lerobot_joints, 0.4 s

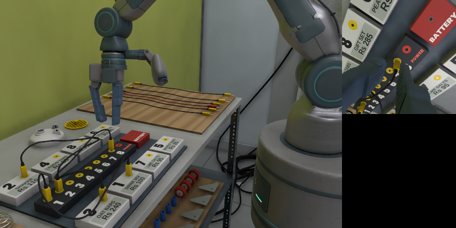R joints 9 28 104 19 50 -106, 565 -20 965, 2 25 -97, -100 9 0, 21. Torso joints 164. Base. Camera 395 750 1283, 2 -93 -36, -100 -2 0
{"j1.pos": 8.8, "j2.pos": 28.2, "j3.pos": 103.8, "j4.pos": 19.0, "j5.pos": 50.4, "j6.pos": -106.3, "grip.pos": 23, "t1.pos": 164.3, "forward.pos": 0.0, "left.pos": 0.0, "turn_left.pos": 0.0}

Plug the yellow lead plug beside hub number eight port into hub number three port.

{"j1.pos": 8.3, "j2.pos": 29.1, "j3.pos": 104.2, "j4.pos": 18.8, "j5.pos": 49.3, "j6.pos": -108.5, "grip.pos": 23, "t1.pos": 164.4, "forward.pos": 0.1, "left.pos": 0.1, "turn_left.pos": 0.0}
